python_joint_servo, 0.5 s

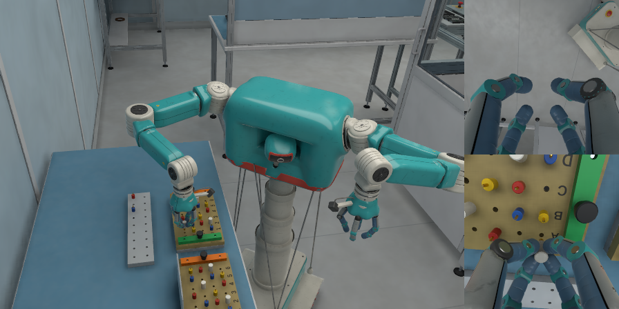R joints 82 48 -75 99 89 -86 69, 465 -161 77, 0 0 -100, 100 -2 0, 10, tips 0 -12 123, 11 0 124, 0 11 123, -12 0 123. L joints 78 81 -50 108 -75 105 -42, 418 353 243, 1 0 -100, 0 -100 0, 32, tips 0 22 123, 22 0 123, 0 -23 124, -23 0 123. Torso joints 404. Base. Camera 1323 415 1045, -74 -36 -56, -46 89 4
right.servo_j([1.428, 0.832, -1.303, 1.732, 1.560, -1.493, 1.203])
right.gripper.move(0.010)
right.move_thumb(0.000, -0.012, 0.123)
right.move_index(0.011, 0.000, 0.124)
right.move_middle(0.000, 0.011, 0.123)
right.move_ring(-0.012, 0.000, 0.123)
left.servo_j([1.358, 1.407, -0.877, 1.883, -1.316, 1.832, -0.731])
left.gripper.move(0.032)
left.move_thumb(0.000, 0.022, 0.123)
left.move_index(0.022, 0.000, 0.123)
left.move_middle(0.000, -0.023, 0.124)
left.move_ring(-0.023, 0.000, 0.123)
torso.move(0.404)
base.move(0.000, 0.000, 0.000)

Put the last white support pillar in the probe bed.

right.servo_j([1.409, 0.825, -1.323, 1.729, 1.539, -1.466, 1.204])
right.gripper.move(0.000)
right.move_thumb(0.000, -0.009, 0.122)
right.move_index(0.006, 0.000, 0.121)
right.move_middle(0.000, 0.007, 0.121)
right.move_ring(-0.006, 0.000, 0.120)
left.servo_j([1.358, 1.407, -0.877, 1.884, -1.316, 1.831, -0.730])
left.move_thumb(0.000, 0.023, 0.123)
left.move_middle(0.000, -0.023, 0.123)
